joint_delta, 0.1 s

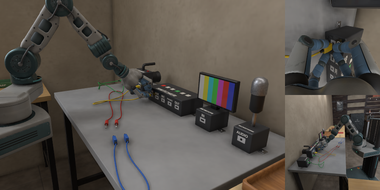R joints -40 77 28 121 -10 -17 31, 642 -161 58, 69 -30 -66, 17 -82 55, 20, tips 0 -25 157, 14 0 153, 0 14 152, -24 0 157. Torso joints 531. Base. Camera -237 -788 391, 76 57 -31, 60 -80 0

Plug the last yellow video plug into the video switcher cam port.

R489511508481501510502485t500507497i500500500m500500500r511501496 T499 B500500500
